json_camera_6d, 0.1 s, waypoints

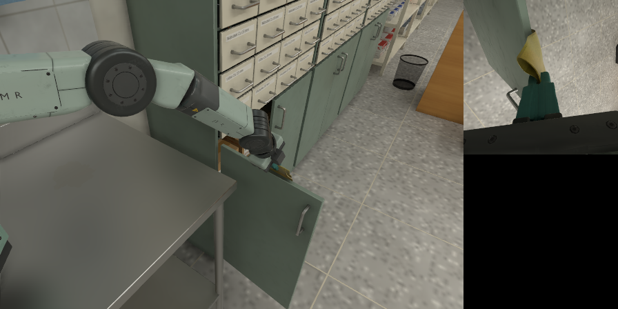R 126 28 875, 34 38 86, 55 -82 14, 3. Camera 1407, 2 -77 -63
{"arm": {"position": [0.126, 0.028, 0.875], "rotation": [-0.766, -0.422, 0.486, 0.546, -0.825, 0.145], "gripper": 0.003}}

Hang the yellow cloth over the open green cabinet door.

{"arm": {"position": [0.102, 0.080, 0.884], "rotation": [-0.761, -0.417, 0.497, 0.598, -0.748, 0.287], "gripper": 0.006}}
